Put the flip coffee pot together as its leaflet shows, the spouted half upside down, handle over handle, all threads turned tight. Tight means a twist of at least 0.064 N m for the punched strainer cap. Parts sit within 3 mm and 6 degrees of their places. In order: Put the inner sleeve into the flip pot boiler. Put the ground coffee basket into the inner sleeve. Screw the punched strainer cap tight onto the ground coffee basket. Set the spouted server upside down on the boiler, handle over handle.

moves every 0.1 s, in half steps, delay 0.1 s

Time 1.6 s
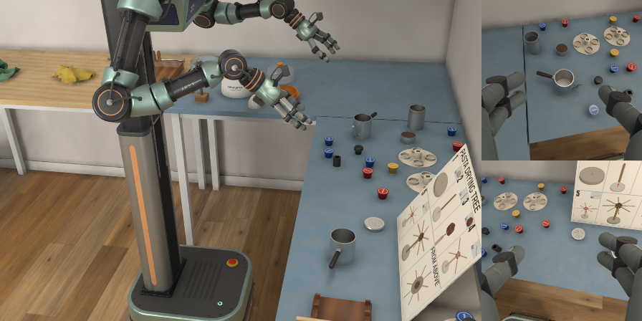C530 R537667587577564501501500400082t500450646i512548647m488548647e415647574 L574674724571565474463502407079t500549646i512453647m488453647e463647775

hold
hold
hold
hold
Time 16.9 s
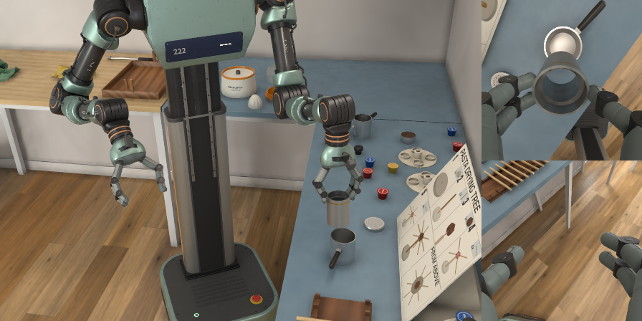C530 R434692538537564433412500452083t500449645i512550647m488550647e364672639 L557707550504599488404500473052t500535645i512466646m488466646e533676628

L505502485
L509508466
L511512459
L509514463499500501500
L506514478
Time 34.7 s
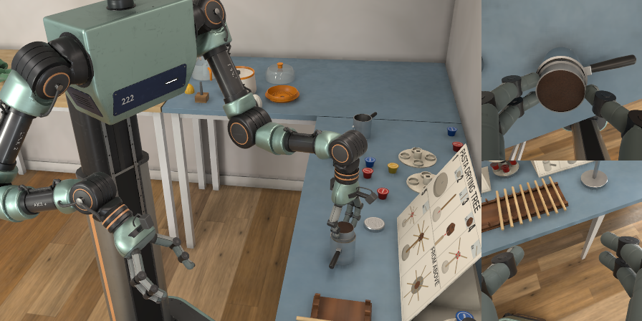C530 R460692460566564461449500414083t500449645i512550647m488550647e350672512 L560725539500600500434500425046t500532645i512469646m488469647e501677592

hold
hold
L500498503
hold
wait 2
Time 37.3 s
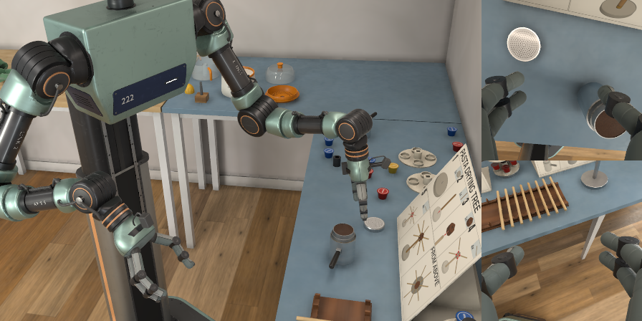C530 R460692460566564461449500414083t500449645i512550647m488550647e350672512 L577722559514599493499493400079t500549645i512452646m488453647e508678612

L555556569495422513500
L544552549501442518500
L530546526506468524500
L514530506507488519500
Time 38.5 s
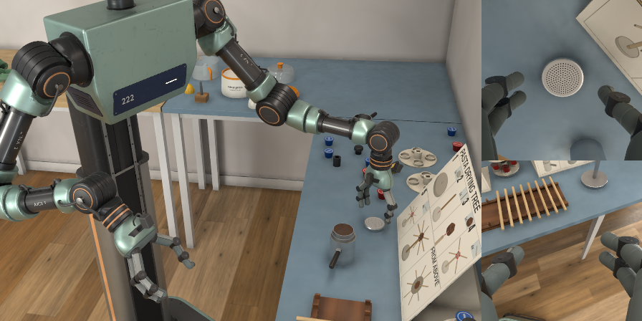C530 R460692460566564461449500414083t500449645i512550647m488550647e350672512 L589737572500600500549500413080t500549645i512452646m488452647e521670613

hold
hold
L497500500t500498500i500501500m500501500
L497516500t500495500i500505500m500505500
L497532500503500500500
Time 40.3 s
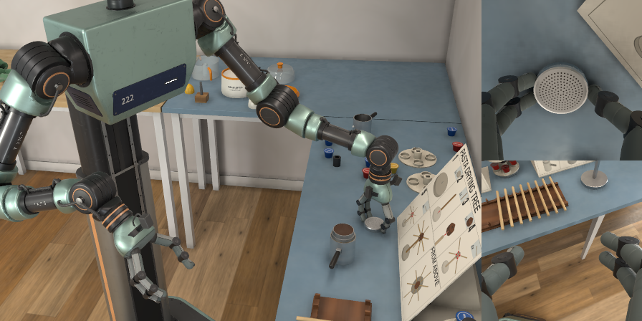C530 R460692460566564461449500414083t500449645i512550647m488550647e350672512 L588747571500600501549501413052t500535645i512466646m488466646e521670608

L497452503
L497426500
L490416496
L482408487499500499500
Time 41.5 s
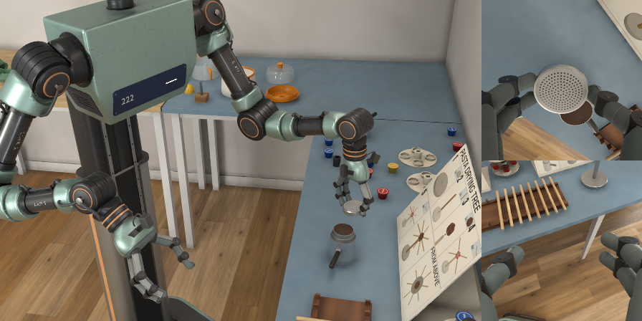C530 R460692460566564461449500414083t500449645i512550647m488550647e350672512 L566718550505600496549494413052t500535645i512466646m488466646e508678605

L430502435494500494500
L441502443496500496500
L456500459
L477498478
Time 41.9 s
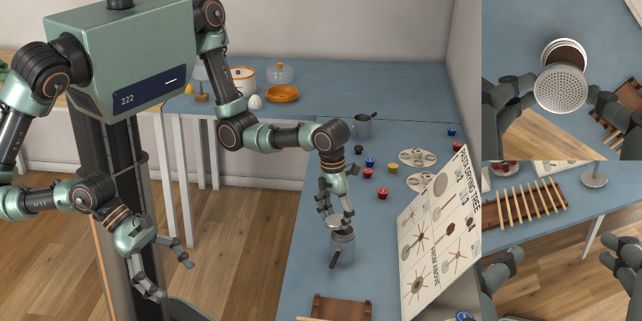C530 R460692460566564461449500414083t500449645i512550647m488550647e350672512 L553718537509599493548489413052t500535645i512466646m488466646e493681595

L492498494497500500500
L500500503
hold
L501500504
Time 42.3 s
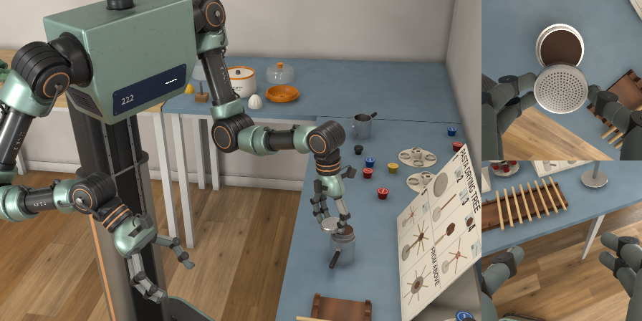C530 R460692460566564461449500414083t500449645i512550647m488550647e350672512 L552718535509599491548488413052t500535645i512466646m488466646e490681592

L514504512501500501500
L529512519500500503500
L538516525500500503500
L535514522500500503500
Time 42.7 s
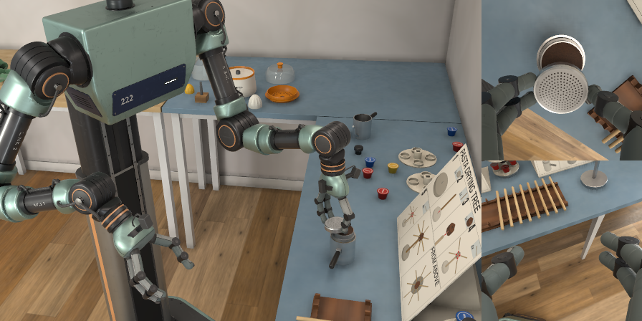C530 R460692460566564461449500414083t500449645i512550647m488550647e350672512 L555720538507599492548489413052t500535645i512466646m488466646e493680594

L522514515
L508514506
L503510500501500501500
L503506497
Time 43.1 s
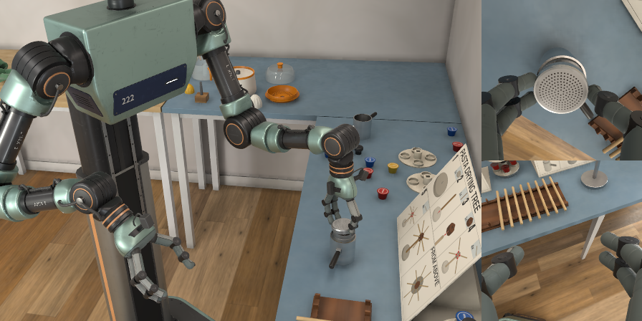C530 R460692460566564461449500414083t500449645i512550647m488550647e350672512 L559723540506599492548490413052t500535645i512466646m488466646e498680597

L504504499504500504500
L503504500507500510500
L503504500510500513500
L500502500510500510500
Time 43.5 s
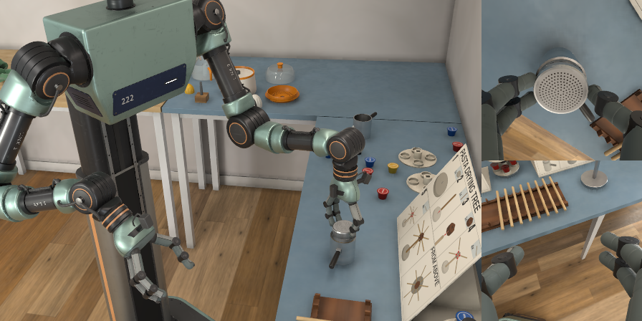C530 R460692460566564461449500414083t500449645i512550647m488550647e350672512 L560725539501600496548496413052t500535645i512466646m488466646e500678595

L499500501507500507500
hold
hold
hold
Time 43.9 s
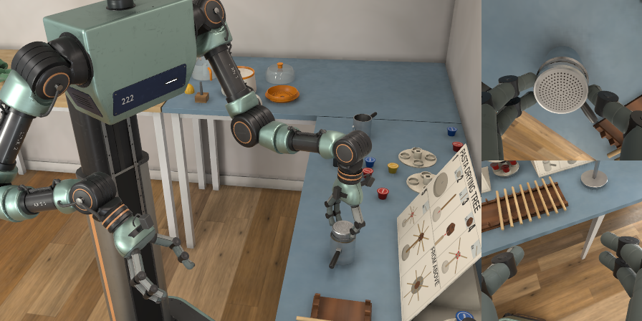C530 R460692460566564461449500414083t500449645i512550647m488550647e350672512 L560725539497600500549502413052t500535645i512466646m488466646e503676592

hold
hold
L500498503
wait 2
L500502503500532500500
L499504501500566500500
L499504501500594500500
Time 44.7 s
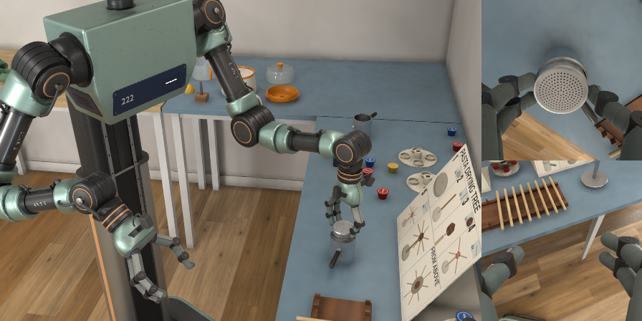C530 R460692460566564461449500414083t500449645i512550647m488550647e350672512 L560725540497600500542502409052t500535645i512466646m488466646e503676592

L499504501499614501500
L499504501499622501500
L497504503500622500500
L497504503500624500500
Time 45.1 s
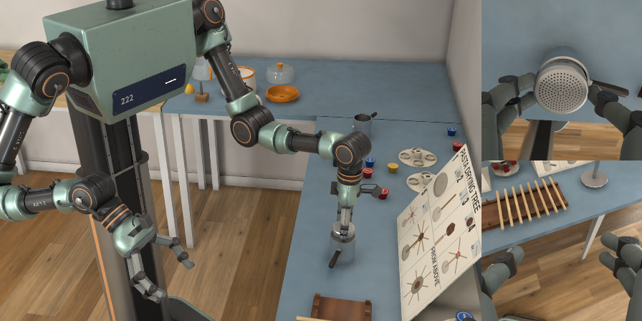C530 R460692460566564461449500414083t500449645i512550647m488550647e350672512 L560725539497600502470501405052t500535645i512466646m488466646e503676591

L497506503500624500500
L497506503500624500500
L497504503500624500500
L497506503499624501500
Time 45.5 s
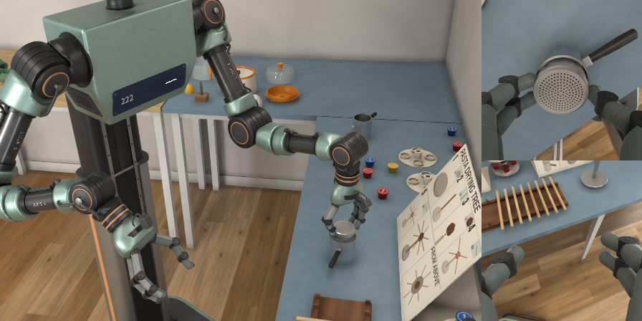C530 R460692460566564461449500414083t500449645i512550647m488550647e350672512 L560725540501600504408502460052t500535645i512466646m488466646e502676591

L497506503499624501500
L497506503500626500500
L497506503500626500500
L497506503500626500500
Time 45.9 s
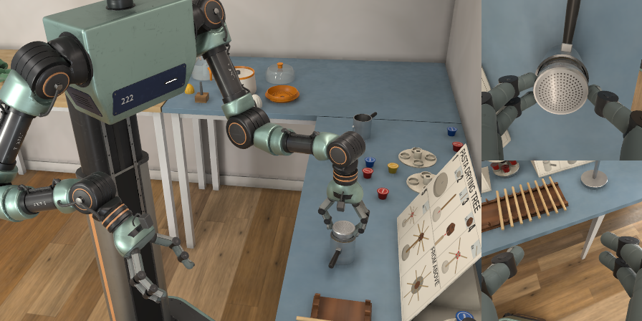C530 R460692460566564461449500414083t500449645i512550647m488550647e350672512 L560725540503600502410502544052t500535645i512466646m488466646e500677592

L498506504501624501500
L497506503501622501500
L497506503500622500500
L498506504499624501500
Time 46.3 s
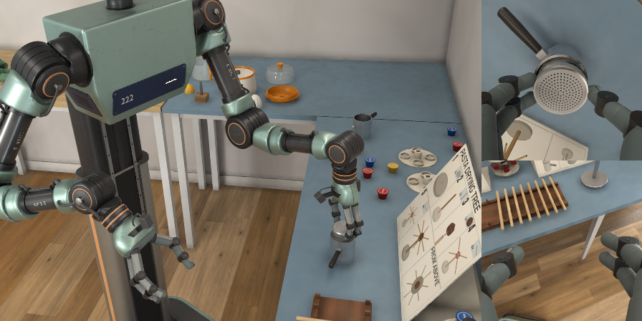C530 R460692460566564461449500414083t500449645i512550647m488550647e350672512 L560726540504600500475501597052t500535645i512466646m488466646e500678593

L498506504501624501500
L497506503501624501500
L497506503500626500500
L497506503499624501500
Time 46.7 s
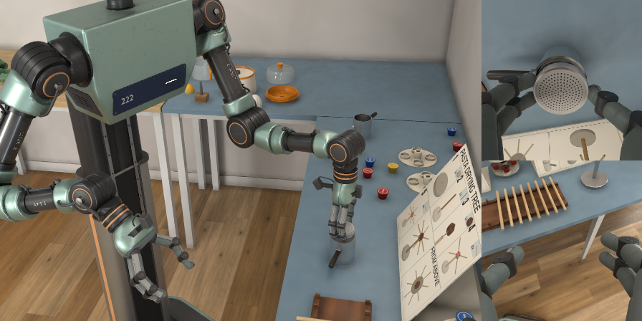C530 R460692460566564461449500414083t500449645i512550647m488550647e350672512 L560726540502600497558501582052t500535645i512466646m488466646e501678594

L497506503500622500500
L497506503501622501500
L499506501501620501500
L499502501501606501500
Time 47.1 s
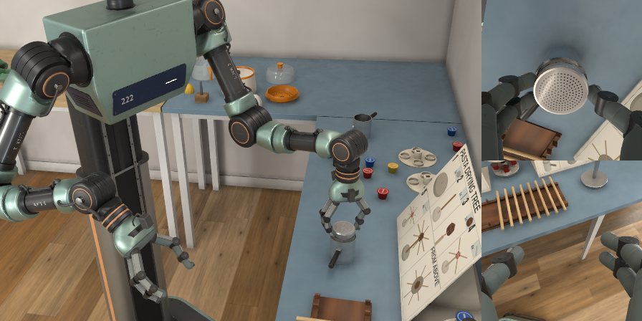C530 R460692460566564461449500414083t500449645i512550647m488550647e350672512 L560726540499600497600501508052t500535645i512466646m488466646e502677594

L499500501500586500500t500490498i500508499m500508499
L497500503499552501500t500497500i500503500m500503500
L499500501499520501500t500501500i500499500m500499500
L499500501500504500500t500502500i500498500m500498500
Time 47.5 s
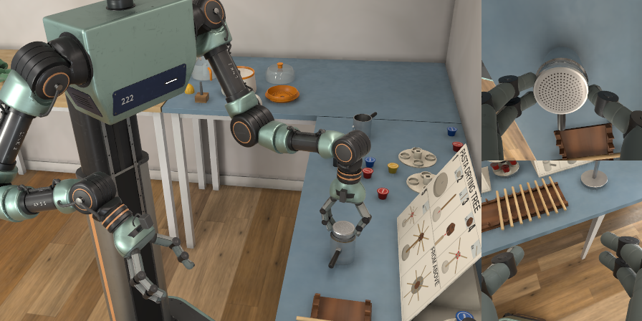C530 R460692460566564461449500414083t500449645i512550647m488550647e350672512 L560726540497600498587502451053t500535645i512466646m488466647e503677593

Lt500503500i500497500m500497500
Lt500504500i500496500m500496500
Lt500506500i500495500m500495500
Lt500504500
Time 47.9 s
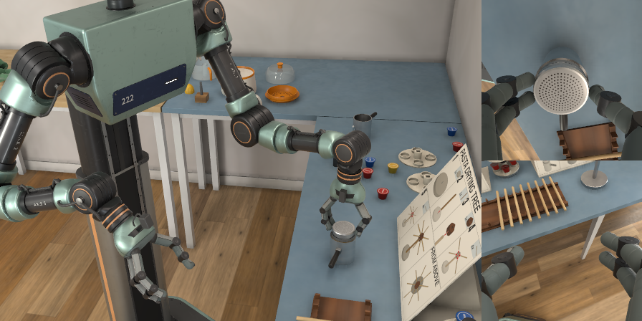C530 R460692460566564461449500414083t500449645i512550647m488550647e350672512 L560726540497600498586502449059t500539645i512463647m488463647e503676593

hold
hold
L499498501500494500500
L499498501503468497500
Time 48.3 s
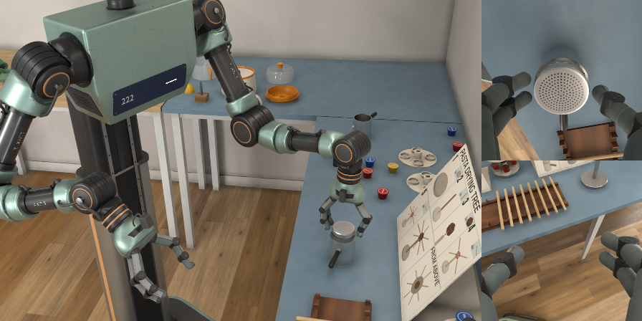C530 R460692460566564461449500414083t500449645i512550647m488550647e350672512 L560726540497600498586502449066t500542645i512459647m488459647e503676593

L499498501506438494500
L497498503504408496500
L498498504501388499500
L500498506500376500500
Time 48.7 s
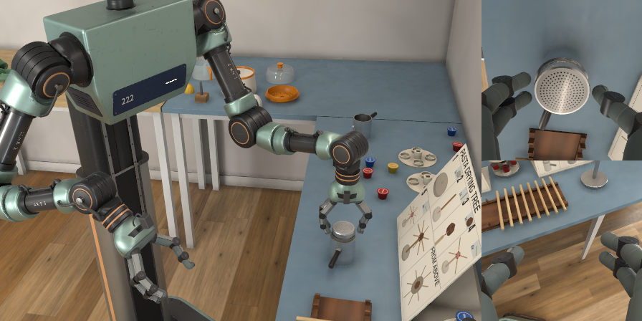C530 R460692460566564461449500414083t500449645i512550647m488550647e350672512 L560726540500600500600500496066t500542645i512459646m488459647e502677593

L500498503500376500500
L500498503501374499500
L499498501501374499500
L499498501500374500500
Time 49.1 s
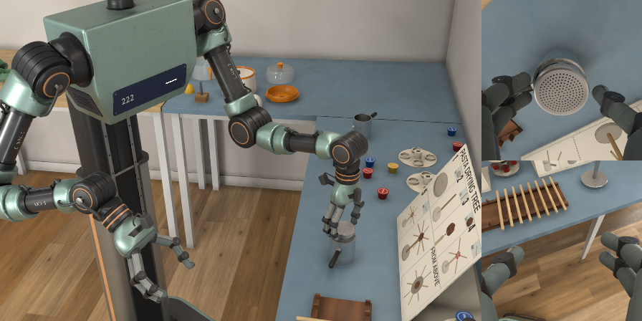C530 R460692460566564461449500414083t500449645i512550647m488550647e350672512 L560726540500600500567500574066t500542645i512459646m488459647e502677593

L499498501500378500500
L498498504500376500500
L497498503500376500500
L499498501500374500500
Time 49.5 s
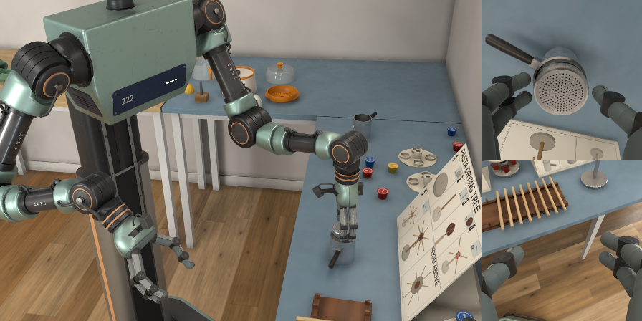C530 R460692460566564461449500414083t500449645i512550647m488550647e350672512 L560726540500600500487500599066t500542645i512459646m488459647e502677593

L499498501500374500500
L499498501500378500500
L499500501500378500500
L500498500500376500500
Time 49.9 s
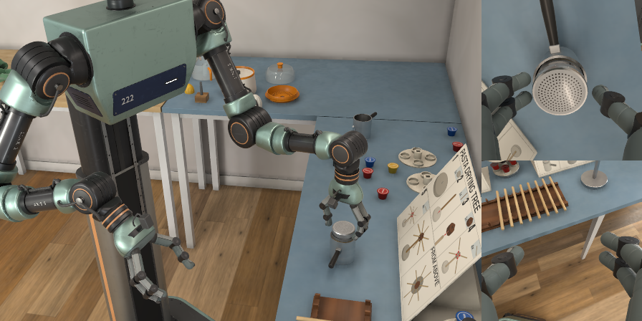C530 R460692460566564461449500414083t500449645i512550647m488550647e350672512 L560726540500600500415500553066t500542645i512459646m488459647e501677593

L500498500500380500500
L499498501500392500500
L499498501501414499500
L499498501501450499500
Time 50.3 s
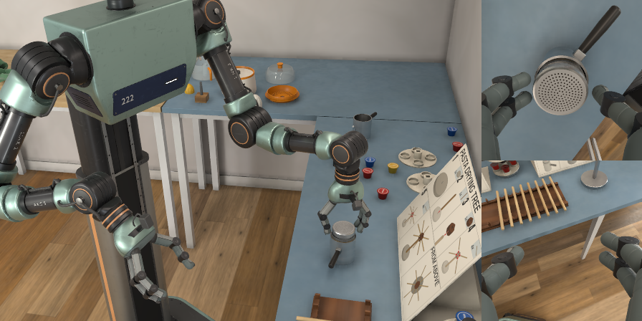C530 R460692460566564461449500414083t500449645i512550647m488550647e350672512 L560726540500600500403500476066t500542645i512459646m488459647e502677593

L499498501500480500500
hold
hold
L500498503t500496500i500504500m500504500
Lt500495500i500505500m500505500
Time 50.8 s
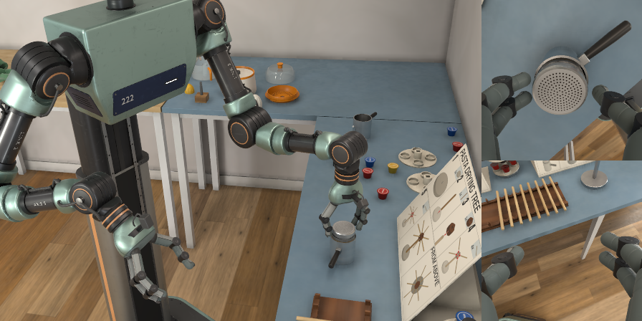C530 R460692460566564461449500414083t500449645i512550647m488550647e350672512 L560726540500600500408500462066t500542645i512459646m488459647e501677593

L500498503t500495500i500505500m500505500
L500498503499506499500t500495500i500505500m500505500
L500502503499532499500t500495500i500505500m500505500
L497506503500564500500t500495499
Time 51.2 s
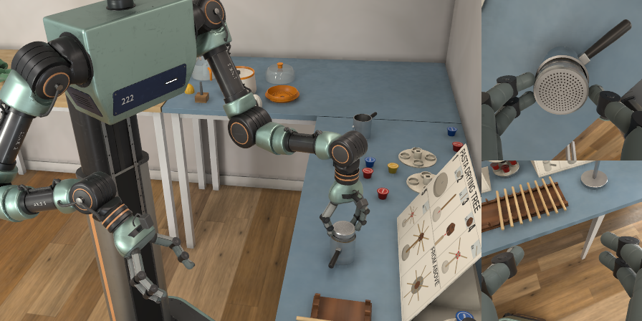C530 R460692460566564461449500414083t500449645i512550647m488550647e350672512 L560726540500600500406500465056t500537646i512464647m488464647e501677593

L497506503500594500500t500485497i500511498m500511498
L499504501500612500500t500476493i500518496m500518496
L499502501500624500500i500519496m500518496
L499502501500626500500t500477494i500519496m500519496
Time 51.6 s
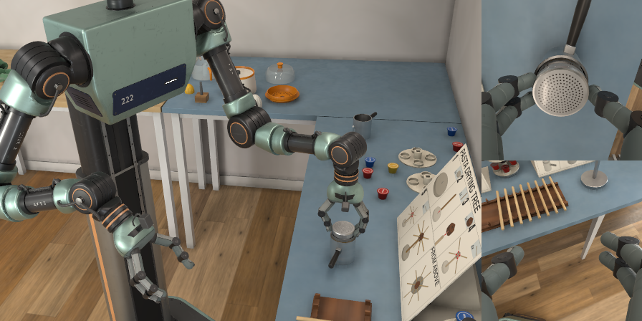C530 R460692460566564461449500414083t500449645i512550647m488550647e350672512 L560726540500600500405500532051t500534645i512466646m488466646e501677593

L499502501500624500500t500479495i500517497m500517497
L499502501500624500500t500481496i500516497m500516497
L499502501500626500500t500482496m500515497
L499502501501626501500i500515497
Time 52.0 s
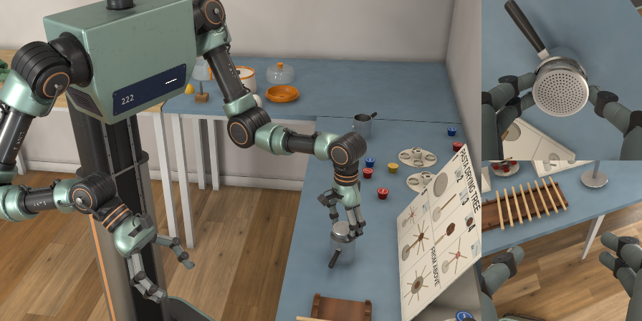C530 R460692460566564461449500414083t500449645i512550647m488550647e350672512 L560727540501600500464501593051t500534645i512466646m488466646e501677593

L500502503501622501500t500483496m500514497
L500502503500626500500i500514498
L500502503500624500500m500513498
L499502501500626500500
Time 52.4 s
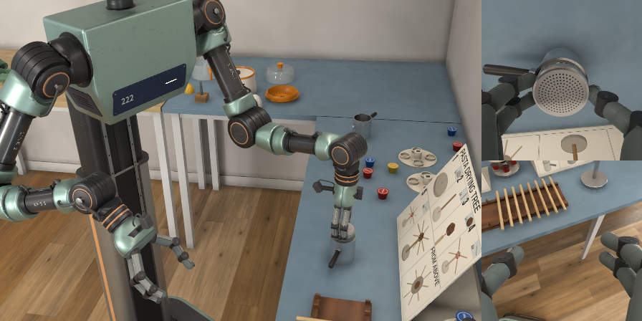C530 R460692460566564461449500414083t500449645i512550647m488550647e350672512 L560727540500600500548500588051t500535645i512466646m488466646e501677593

L499502501500624500500t500484497
L499502501500624500500
L499502501500624500500i500513498
L499502501500620500500
